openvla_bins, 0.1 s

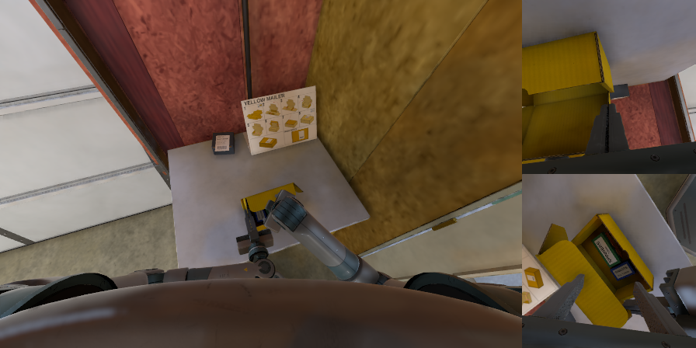R 44 135 761, -11 13 99, -46 87 -16, 91. L -57 164 818, -25 -60 76, -97 21 -15, 2. Base. Head 0 57. Camera 893, 0 -54 -84

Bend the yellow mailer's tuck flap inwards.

128 128 128 128 128 128 181 128 128 128 128 128 128 0 128 128 128 128 128
